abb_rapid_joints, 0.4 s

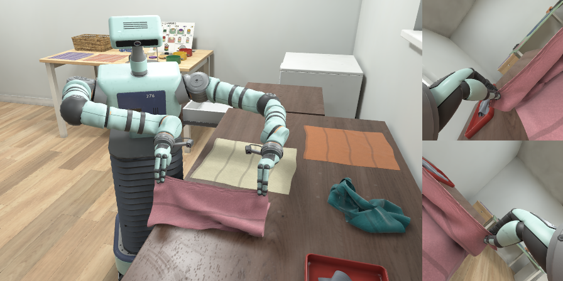R joints 114 23 -89 93 75 -128 157, 620 41 904, 55 -16 -82, 79 -23 57, 0, tips 12 32 105, 15 40 105, 3 40 105. L joints 69 72 -46 81 100 -23 -6, 737 304 904, 51 -25 -82, -74 37 -57, 0, tips 14 -39 105, 16 -46 106, 4 -37 105. Torso joints 122. Base. Camera 1487 11 1437, -88 18 -43, 20 98 0
T_ROB_R: MoveAbsJ [113.6,23.4,-89.3,93.3,74.9,-127.8,156.8], vmax, fine, tool0;
T_ROB_R: g_MoveTo 0.0;
T_ROB_R: Set_thumb [11.5,31.6,105.1];
T_ROB_R: Set_index [14.6,40.5,104.7];
T_ROB_R: Set_middle [2.8,39.7,105.4];
T_ROB_L: MoveAbsJ [69.4,72.3,-46.4,80.6,100.2,-23.4,-6.3], vmax, fine, tool0;
T_ROB_L: g_MoveTo 0.0;
T_ROB_L: Set_thumb [14.0,-38.7,105.0];
T_ROB_L: Set_index [16.5,-45.7,106.4];
T_ROB_L: Set_middle [3.8,-37.3,105.1];
Set_torso [122.3];
Set_base [0.0,0.0,0.0];

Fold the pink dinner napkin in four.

T_ROB_R: MoveAbsJ [111.7,19.7,-91.7,95.4,77.8,-136.5,166.8], vmax, fine, tool0;
T_ROB_R: Set_thumb [14.4,49.3,98.5];
T_ROB_R: Set_index [16.0,30.3,101.0];
T_ROB_R: Set_middle [3.6,36.0,102.2];
T_ROB_L: MoveAbsJ [60.6,76.2,-44.0,87.3,99.1,-15.0,-9.1], vmax, fine, tool0;
T_ROB_L: Set_thumb [14.7,-55.4,98.4];
T_ROB_L: Set_index [16.3,-32.2,101.1];
T_ROB_L: Set_middle [4.1,-33.2,102.7];
Set_base [0.2,-0.1,0.0];
